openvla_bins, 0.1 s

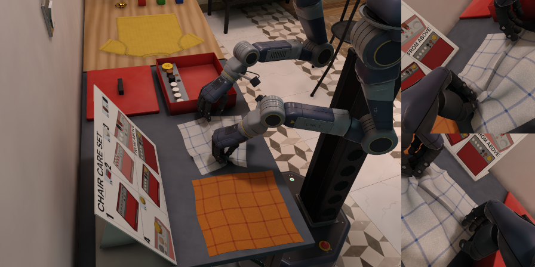R 43 -65 1273, -7 73 68, -87 29 -40, 26, tips 13 26 124, 24 67 128, 2 66 127, -13 67 123, -29 67 111. L 70 65 1149, -7 73 68, 99 15 -6, 0, tips 18 -35 124, 23 -48 125, 4 -43 124, -13 -47 122, -28 -49 109. Base. Camera 1633, 3 -73 -69

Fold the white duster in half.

128 127 127 128 128 128 130 128 128 128 128 128 128 128 129 128 128 128 128 128 129 128 128 127 127 128 128 128 0 128 128 128 128 128 128 128 128 128 128 128 128 128 128 128 128 128 128
